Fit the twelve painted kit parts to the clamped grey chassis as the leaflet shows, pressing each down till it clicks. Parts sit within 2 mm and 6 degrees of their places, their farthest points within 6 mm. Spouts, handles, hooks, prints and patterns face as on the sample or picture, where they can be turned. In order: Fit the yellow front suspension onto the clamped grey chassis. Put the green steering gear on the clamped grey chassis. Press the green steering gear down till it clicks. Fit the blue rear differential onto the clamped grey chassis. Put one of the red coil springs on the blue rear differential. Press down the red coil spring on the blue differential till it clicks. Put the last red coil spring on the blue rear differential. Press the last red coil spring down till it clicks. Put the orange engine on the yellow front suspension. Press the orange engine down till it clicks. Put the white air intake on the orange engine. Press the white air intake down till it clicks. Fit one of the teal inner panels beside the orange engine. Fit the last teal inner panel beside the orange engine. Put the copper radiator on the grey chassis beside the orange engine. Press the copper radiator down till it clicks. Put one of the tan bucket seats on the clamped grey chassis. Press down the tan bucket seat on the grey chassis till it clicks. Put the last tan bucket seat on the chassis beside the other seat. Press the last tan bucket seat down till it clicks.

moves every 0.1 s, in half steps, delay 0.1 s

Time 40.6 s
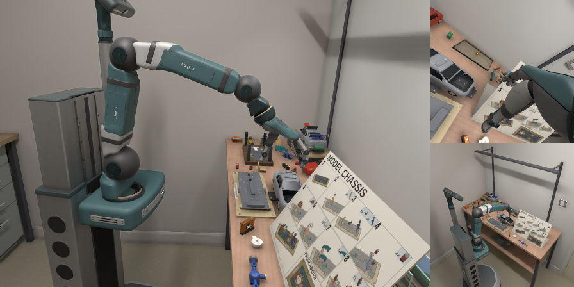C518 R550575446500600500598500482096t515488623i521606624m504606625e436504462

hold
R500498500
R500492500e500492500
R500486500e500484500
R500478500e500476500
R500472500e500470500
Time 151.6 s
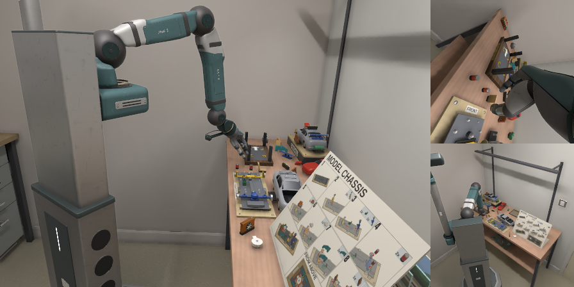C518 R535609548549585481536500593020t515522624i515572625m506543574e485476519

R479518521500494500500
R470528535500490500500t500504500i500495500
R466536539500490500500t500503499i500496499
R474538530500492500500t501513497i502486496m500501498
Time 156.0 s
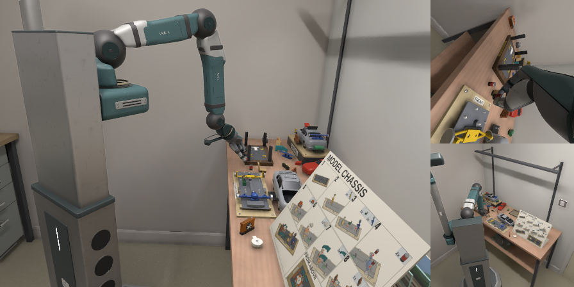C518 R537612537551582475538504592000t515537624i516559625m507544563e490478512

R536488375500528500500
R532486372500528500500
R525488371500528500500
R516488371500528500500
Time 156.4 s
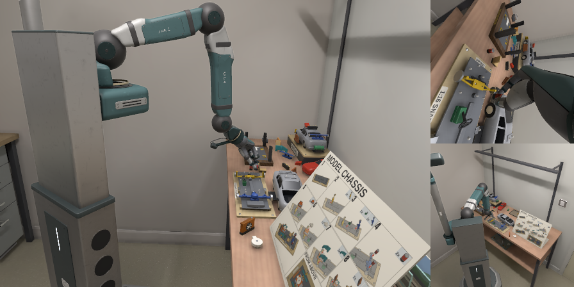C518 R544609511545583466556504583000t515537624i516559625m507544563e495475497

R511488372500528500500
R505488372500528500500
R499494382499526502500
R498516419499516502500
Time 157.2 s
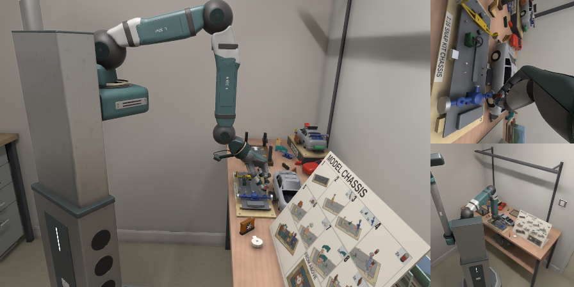C518 R545612476534583455576504565000t515537624i516559625m507544563e499477478

hold
hold
hold
hold
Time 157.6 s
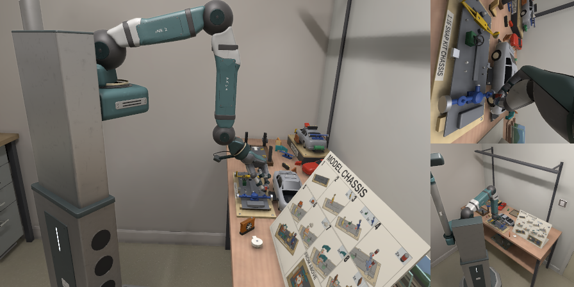C518 R545612476534583455576504565000t515537624i516559625m507544563e499477478

R502510501502500501500
R503520503
hold
R502504501
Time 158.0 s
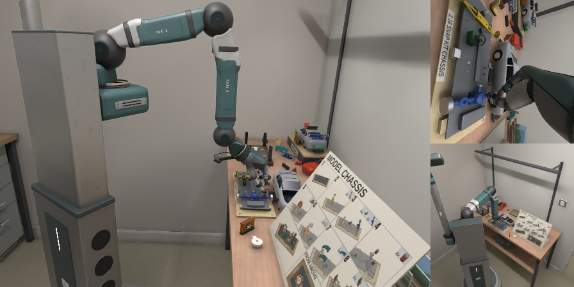C518 R545614476533583456576504565000t515537624i516559625m507544563e500480478

R500502500
R500506500
R500508500
R500508500
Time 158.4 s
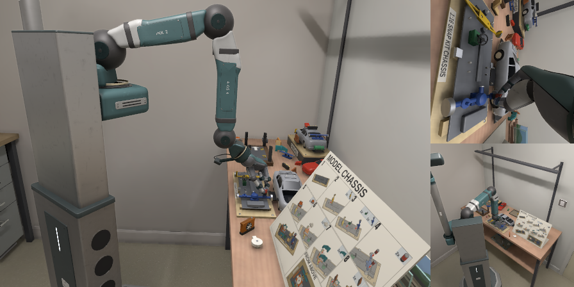C518 R546615476534583456576504565000t515537624i516559625m507544563e500480478

hold
hold
hold
hold
hold
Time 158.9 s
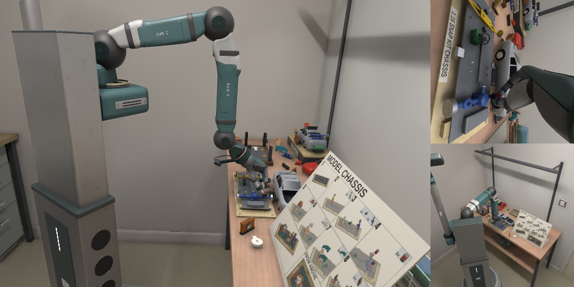C518 R546616476534583456576504565000t515537624i516559625m507544563e500481478

Rt501509497i501491497
Rt499500500i500499500
Rt500498500i500502500
Rt500496500i500504500
Rt501492500i500507500m500500502
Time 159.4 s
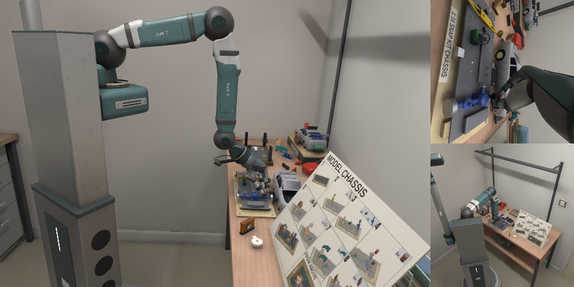C518 R546616476534583456576504565004t515534625i516562625m507544563e500481478

Rt501492500m500497504
Rt500495500i499502500m500499507
Rm500500506
Ri500499500m500501505
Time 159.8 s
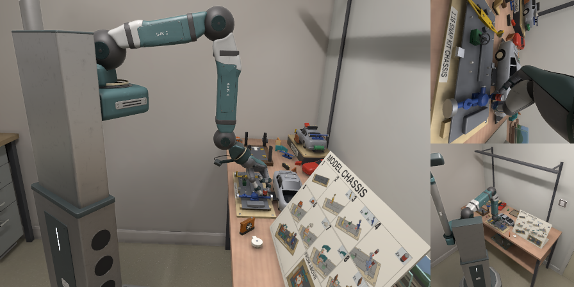C518 R546616476534583456576504565012t515527625i515567625m507543569e500481478

Rm500500502
Rm500500502
Rm500500502
R500496500504506501500
R501490498513514503500m500501502
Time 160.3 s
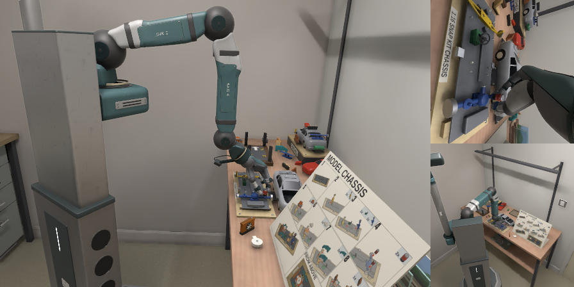C518 R546616476533583456576504565012t515527625i515566625m507543573e500481478

R503482497523526507500
R504476495533536508500
R504476495539544507500
R504482495540548508500
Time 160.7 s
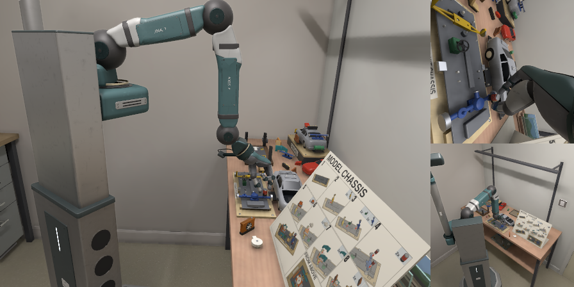C518 R546612476519593470590495543013t515527625i515566625m507544574e498475476

R504490495532538509500
R503496497515518505500
hold
hold
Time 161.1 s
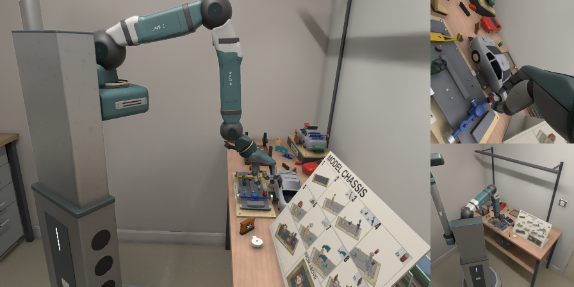C518 R546611476511598481596494526013t515527625i515566625m507544574e498473475

R501500498516520503500t500506500i500495500
R502500494530538505500
R502500494530538505500i500495500
R501500496522528506500t500505500i500495500
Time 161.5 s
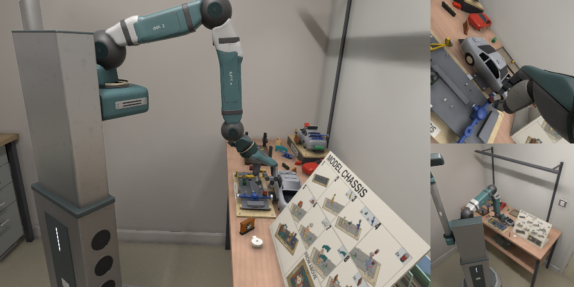C518 R546611476506600493600494508006t515532625i515562626m507544574e498473474

R501498498511514502500t500505500i501495500
Rt500505500i501495500
R500500500500500500500t501509497i502491497m500500499
R500502500t500501499i500498499m499500500
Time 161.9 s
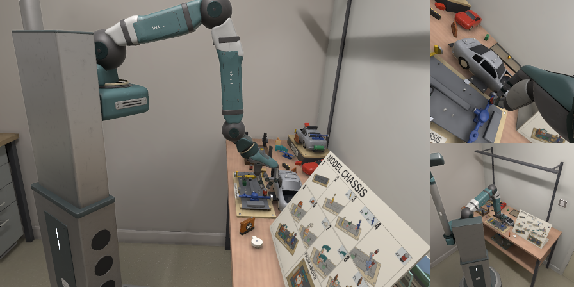C518 R546611476504600500600496498000t515539624i517555625m507544574e498473473

R498506499t500499500i500501500
R497510500i499502501
R497512500
R494514500t500501500
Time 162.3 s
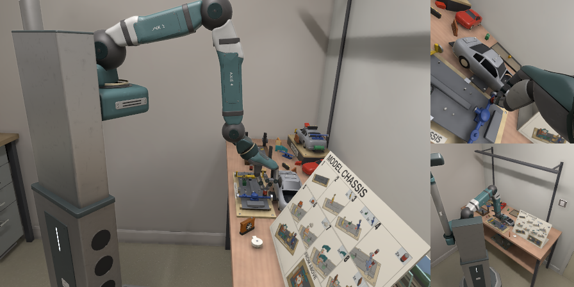C518 R546612476505600500600495498000t515538624i516555625m506544574e498474473

R494520500t501508497i501493497m500500498
R492524501t502515494i503486494m501500497
R490528499t502515494
R489532501t502516493i503483492m500500497
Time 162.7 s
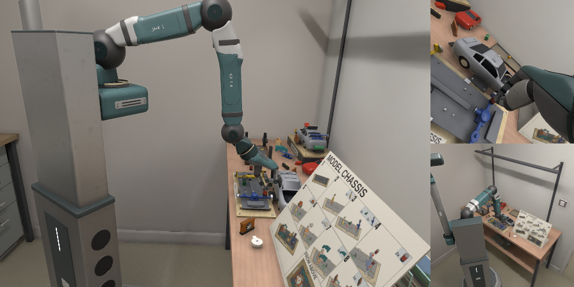C518 R546612476506600500600494498000t516541623i517554624m506544572e498475473

R490532502t502519492i503480491m500500497
R489532504t502520491i503479490m500500497
Rt502520491m500500497
Ri504480491m500500497
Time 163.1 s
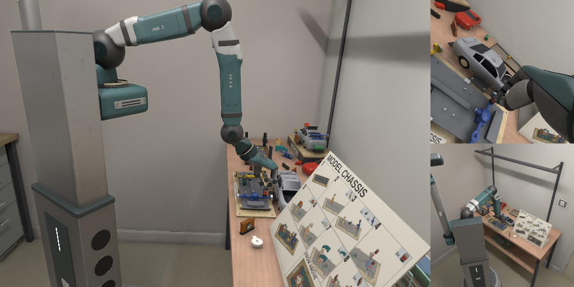C518 R546612476507600500600493498000t515542623i516554624m506544568e499475473

Rt502518492i504481491m500500497
Rm500500497
R490530499t502517493i503482492
R492518501t501511496i502487495m500500501
R494506500t500500499i500498499m500498504
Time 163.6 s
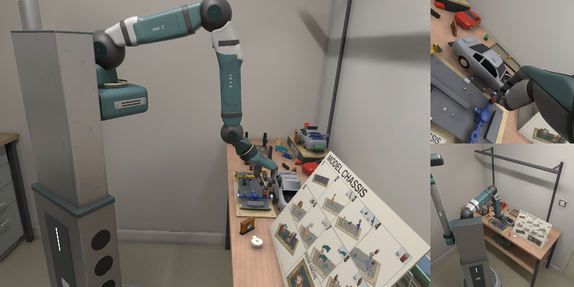C518 R546612475507600500600493498000t517542623i519554624m506544564e498475473

R498494506t498492502i498505501m500498508
R499482502t499490502i498507501m500500505
R501482498t499492502i498507501m500500504
Rt500497500i499503500
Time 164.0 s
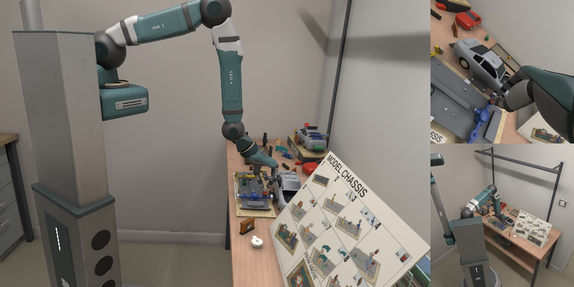C518 R546610476504600500600496498003t515534625i516560625m507543572e497472473

Rm500500502
hold
R500496500t500494500i499506500m500501501
R500484503
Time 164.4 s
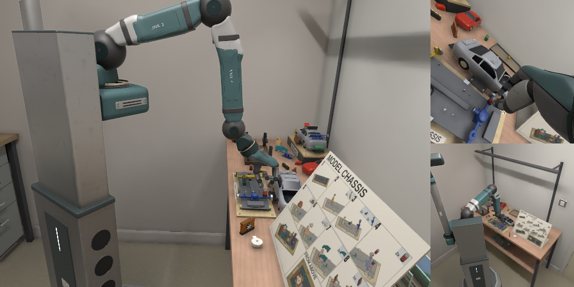C518 R546609476504600500600496498004t515533624i516561625m507543573e497472473

R502472510500498500500
R511468539497488500500
R519468572496478502500
R524468600494472500500
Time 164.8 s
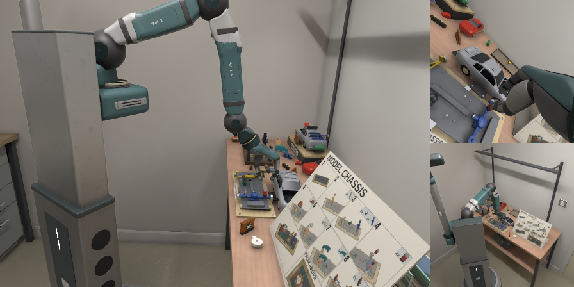C518 R548604481504600499600496504012t515528624i515566625m507543574e496467475

R524468619493466499500
R521482629492464501500
R514498634492464501500
R506510637493464499500
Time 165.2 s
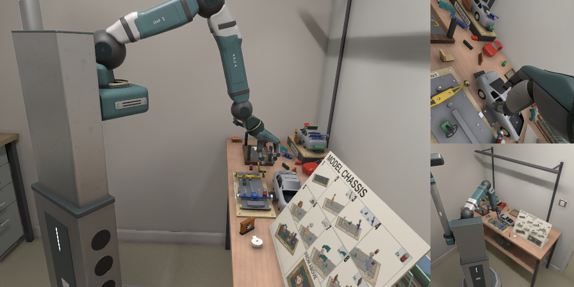C518 R552599506505600494596497529012t515527624i515566625m507543574e493464488

R498518636493466499500
R491532630493466499500
R486544626494468498500
R482550622496470499500
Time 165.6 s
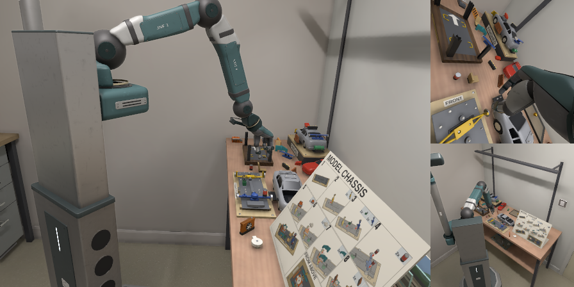C518 R552604533507599490585499553012t515527624i515566625m507543574e491470503

R477552612496472499500
R479550585497480497500
R485544554498488499500
R492526525500494500500
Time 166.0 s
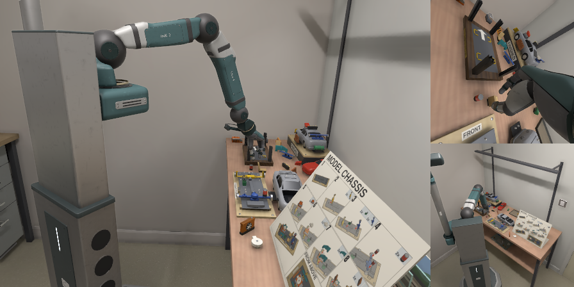C518 R548615554510599488574501568012t515527624i515566625m507543574e489485517

R495510509501498498500
hold
hold
hold
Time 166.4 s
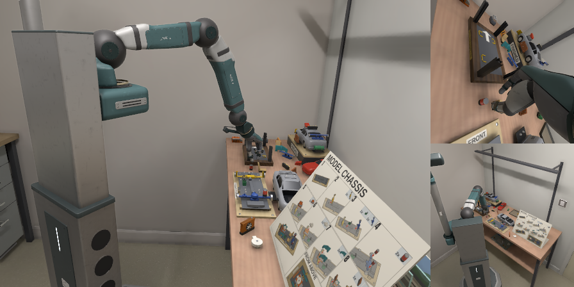C518 R548617556511599489573500568012t515527624i515566625m507543574e489486518

hold
hold
R484518500497494500500
R470536501494490498500
R476544500497492497500
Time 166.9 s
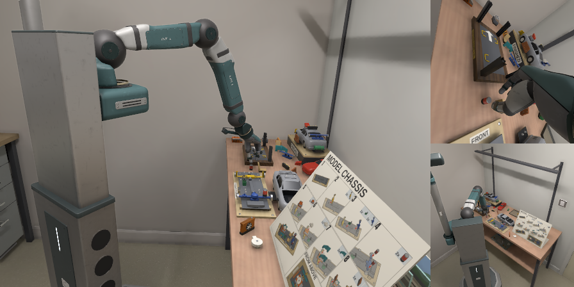C518 R545619555511599487571501570012t515527624i515566625m507543574e489487518

R492540501
R500526500
hold
hold
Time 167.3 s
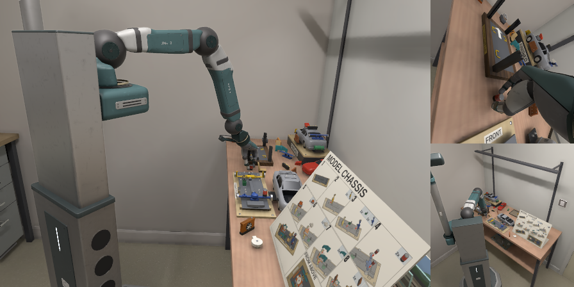C518 R543626555512598487570501572012t515527624i515566625m507543574e489493520

hold
Rt500505500i500496500
hold
Rt500505500i500496500
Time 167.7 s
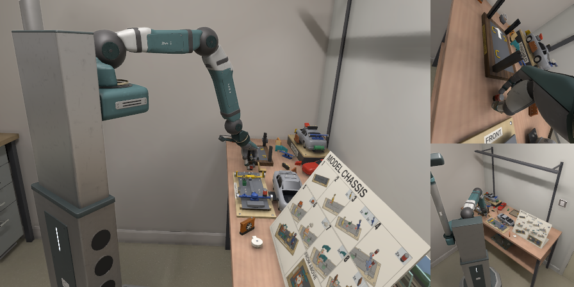C518 R543626555512598487570501572009t515530624i515565625m507543574e489493520

Rt500504500i500495500
Rt500504500
Rt500504500i500495500
Rt501500500i500499500
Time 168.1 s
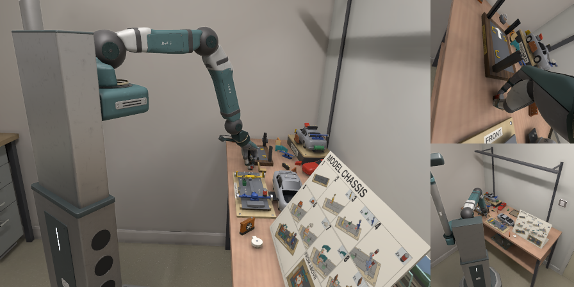C518 R543626555512598487570501572002t515534624i515560626m507543574e489493520

Rt501506498i501493498m500500499
Rt501512496i502488496m500500497
Rt501516494i503485494
Ri503485494m500500497
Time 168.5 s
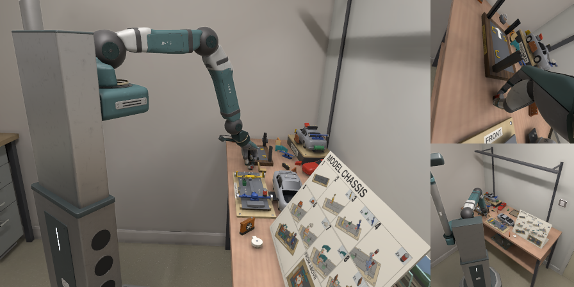C518 R543626555512598487570501572000t515535624i516558625m507543572e489493520

Rt502516495i503484494m500500497
Rm500500497
Rt502516494i502483493m500500497
Rt502517494m500500497
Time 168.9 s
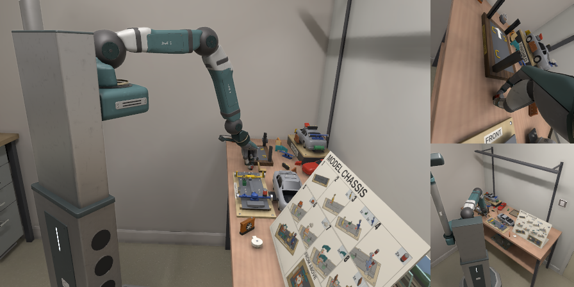C518 R543626555512598487570501572000t515536624i517558625m507544568e489493520

R500492500m500500497
R500478500m500500497
R500458494
R500440484500502500500m500501498
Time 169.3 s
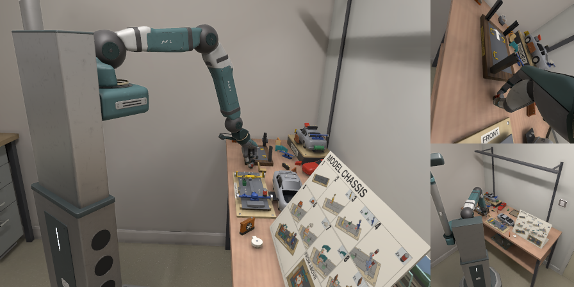C518 R543621555513598487570501572000t515536624i516558625m507544565e489489519

R505440457500508500500
R507460416500516503500
R506480386500522503500
R501488377502524501500
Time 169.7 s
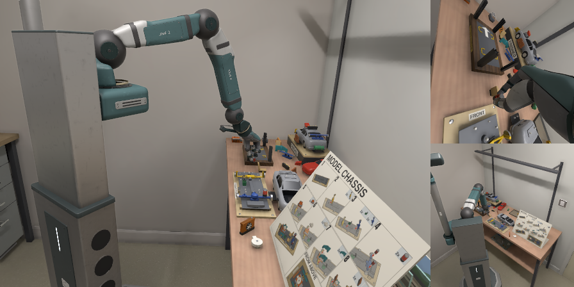C518 R544612539510599486577501564000t515536624i516558625m507545563e490477511

R495490374502524501500
R488490373500526500500
R482490374502526501500
R477490374500526503500
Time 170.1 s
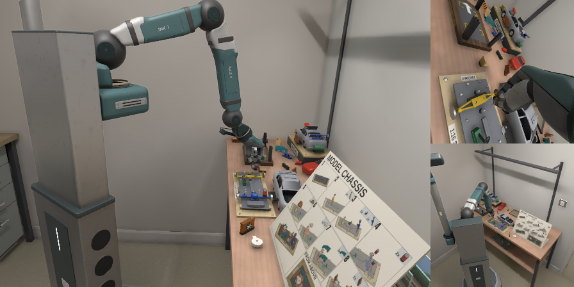C518 R542610517508599486586500551000t515536624i516558625m507545563e493473501

R470490376499526502500
R463490378500526500500
R456490383500528500500
R451492389502528501500
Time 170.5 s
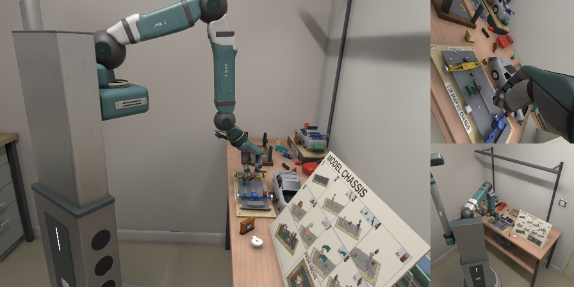C518 R534608488504599486595500530000t515536624i516558625m507545563e495467483

R458506414500522500500
R477530451499512502500
R491538479499504502500
R498522493
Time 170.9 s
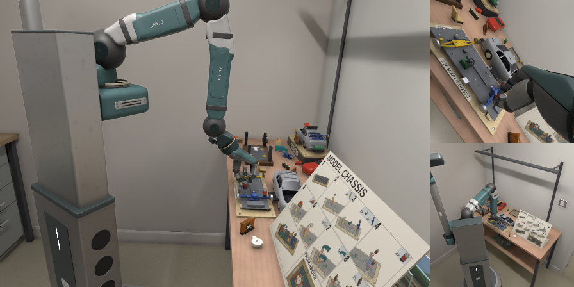C518 R528611477502599486598501520000t515536624i516558625m507545563e496469475

hold
hold
hold
hold
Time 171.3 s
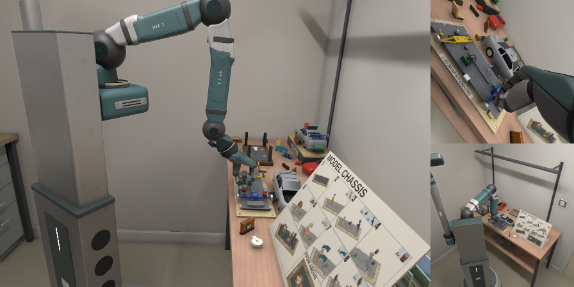C518 R528613476502599486598501520000t515536624i516558625m507545563e497472475

hold
hold
R500506500
R503510500498498499500
R503508500
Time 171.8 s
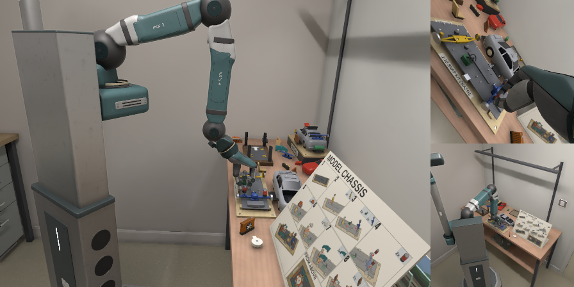C518 R528613476502599485598501520000t515536624i516558625m507545563e497472475

R500504500500500500500
R499504502
R500506500
R500506500
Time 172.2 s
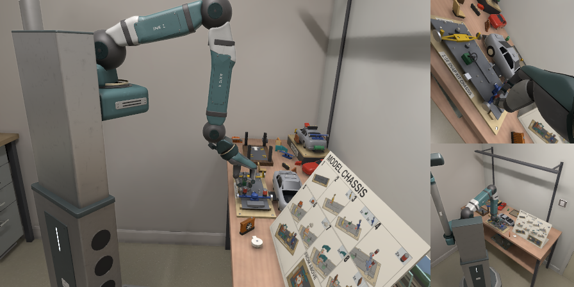C518 R528615476503599485598501520000t515536624i516558625m507545563e498474475

R500506500
R500504500t504517494m500500499
hold
hold
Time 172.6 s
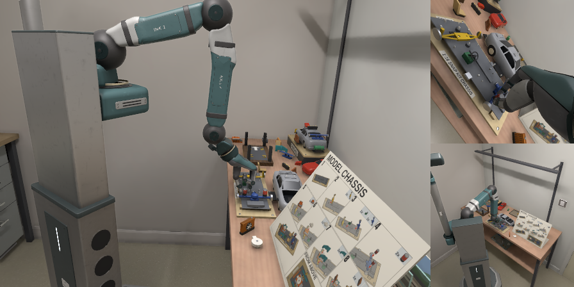C518 R528616476503599485598500520000t516536624i516558625m507545563e498475475

hold
hold
Rt500509497i501491497
Rt499500500i500499500
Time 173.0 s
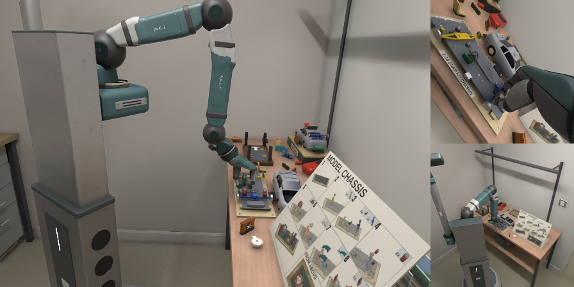C518 R528616476503599485598500520000t517536624i516558625m507545563e498475475

Rt500498500i500502500
Rt500496500i500504500
Rt500494500i500506500m500500502
Rt499494500i499506500m500497504
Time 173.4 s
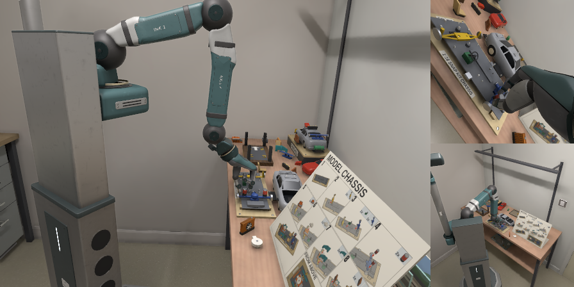C518 R528616476503599485598501520005t516533624i516561625m507545563e498475475

Ri499503500m500499507
Rm500500504
Rm500500503
Rm499500502
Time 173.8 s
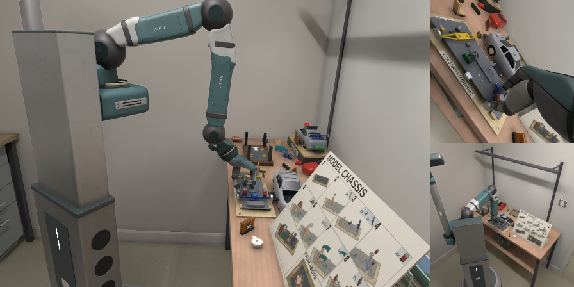C518 R528616476503599485598501520011t515528624i515566625m507543569e498475475

hold
Rm500500502
R500494500504506498500m500500502
R500484497513518498500m500500502
R501478496520528496500m500500502
R500476494521530494500m500500502
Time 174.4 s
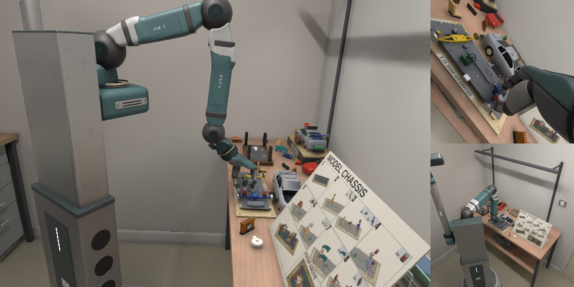C518 R528614476503600491599498512011t515528624i515566625m506543572e498473474

R498482496517522496500m500501502
hold
hold
R500500500500500500500
